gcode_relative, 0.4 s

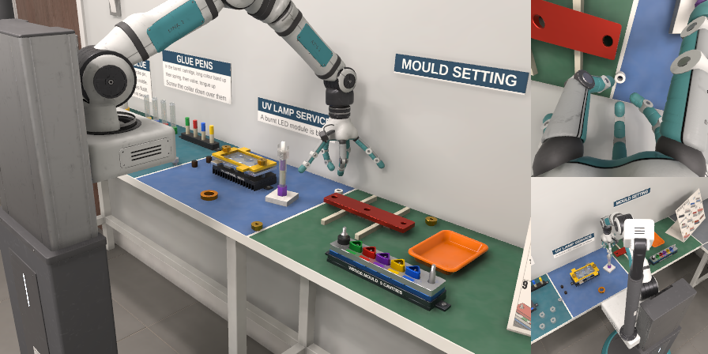R 678 -154 84, 0 -6 -100, 64 77 -5, 35, tips 0 -26 147, 111 -36 131, 15 20 146, -15 21 146, -113 -37 129. Base. Camera -470 -1050 633, 64 67 -37, 72 -69 1

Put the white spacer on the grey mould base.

G91 G1 X0.7 Y-0.1 Z-20.7 A-0.2 B-0.2 C-0.3 S35.1
